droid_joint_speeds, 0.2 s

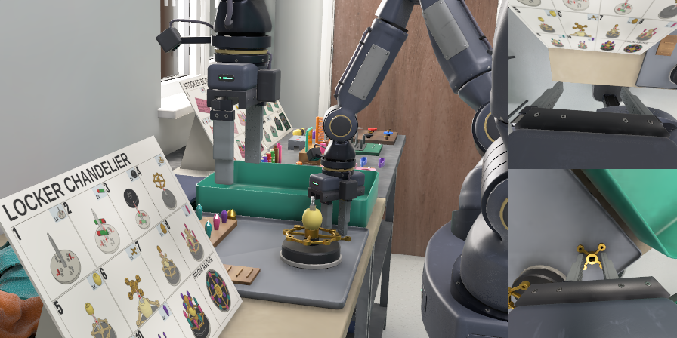R joints 6 31 -14 122 -30 25 50, 365 -295 23, 0 0 -100, -65 -76 -1, 32. L joints -1 6 0 99 -21 76 7, 400 280 281, 0 0 -100, 0 -100 0, 110. Torso joints 512. Base. Camera 167 1071 461, 26 -94 -22, -96 -27 2

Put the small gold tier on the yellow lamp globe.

[-0.01, 0.00, 0.00, 0.00, 0.00, 0.01, 0.01, 1.00, 0.00, 0.00, 0.00, 0.00, 0.00, 0.00, 0.00, 0.00, 0.000, 0.000, 0.000, 0.00]
